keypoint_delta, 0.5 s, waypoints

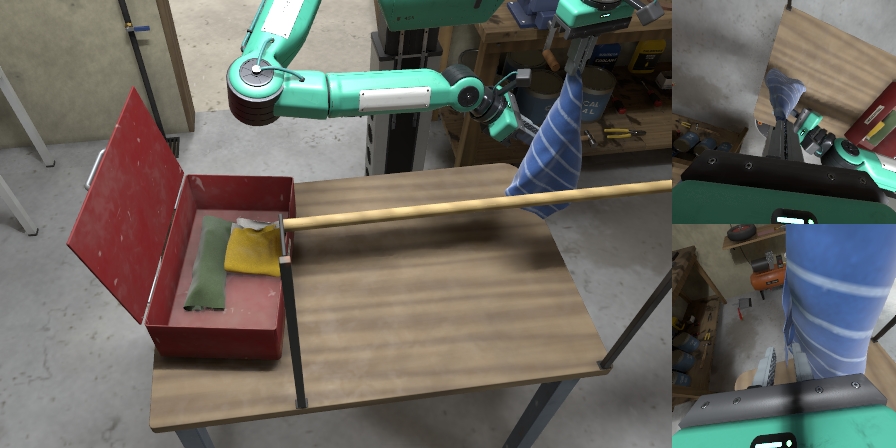R 396 788 881, 82 58 0, 0 0 -100, 25. L 401 590 838, 0 100 0, -95 0 -30, 2. Base. Camera 1091, 0 77 64, 100 0 0

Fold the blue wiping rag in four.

R500500500500499500500499500 L500500500496500498504500501 B500500500
